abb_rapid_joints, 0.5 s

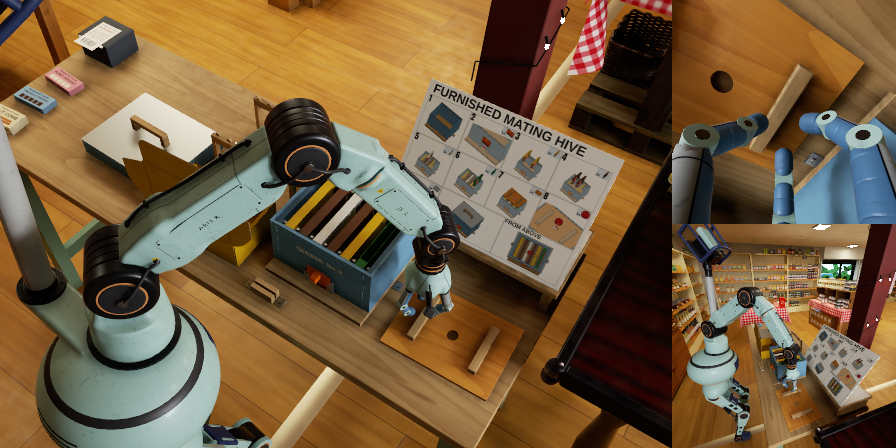R joints 37 45 93 7 37 -139, 414 -331 61, 0 0 -100, -12 99 0, 34, tips 0 -25 147, 22 12 147, -22 12 147. Torso joints 291. Base. Camera -295 -681 1284, 48 40 -78, 64 -77 0
MoveAbsJ [37.2,44.8,93.5,7.1,36.6,-139.3], vmax, fine, tool0;
g_MoveTo 33.7;
Set_thumb [0.0,-24.8,147.0];
Set_index [21.5,12.3,146.6];
Set_middle [-21.6,12.4,146.6];
Set_torso [290.7];
Set_base [0.0,0.0,0.0];

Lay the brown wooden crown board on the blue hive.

MoveAbsJ [36.5,49.0,92.7,6.6,32.7,-137.9], vmax, fine, tool0;
g_MoveTo 33.6;
Set_index [21.4,12.9,146.8];
Set_middle [-21.7,12.6,145.9];
